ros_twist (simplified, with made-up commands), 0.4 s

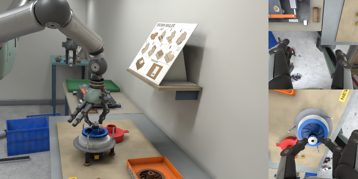R 494 -237 172, 0 0 -100, -93 -37 0, 29, tips 0 -24 145, 23 102 130, 0 23 147, -23 102 130. L 398 392 312, 0 0 -100, 0 -100 0, 126, tips 0 76 145, 23 -74 147, 0 -74 147, -23 -74 147. Base. Camera 372 -1280 572, 25 94 -23, 97 -24 8

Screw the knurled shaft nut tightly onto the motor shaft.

right_twist: {linear: {x: 0.002, y: -0.001, z: -0.001}, angular: {x: -0.01, y: 0.00, z: 2.23}}
right_gripper: {position: 0.029}
right_thumb: {thumb_x: 0.000, thumb_y: 0.000, thumb_z: 0.000}
right_index: {index_x: 0.000, index_y: 0.000, index_z: 0.000}
right_middle: {middle_x: 0.000, middle_y: 0.000, middle_z: 0.000}
right_ring: {ring_x: 0.000, ring_y: 0.000, ring_z: 0.000}
left_twist: {linear: {x: 0.000, y: 0.000, z: 0.000}, angular: {x: 0.00, y: 0.00, z: 0.00}}
left_gripper: {position: 0.126}
left_thumb: {thumb_x: 0.000, thumb_y: 0.000, thumb_z: 0.000}
left_index: {index_x: 0.000, index_y: 0.000, index_z: 0.000}
left_middle: {middle_x: 0.000, middle_y: 0.000, middle_z: 0.000}
left_ring: {ring_x: 0.000, ring_y: 0.000, ring_z: 0.000}
cmd_vel: {linear: {x: 0.000, y: 0.000}, angular: {z: 0.000}}
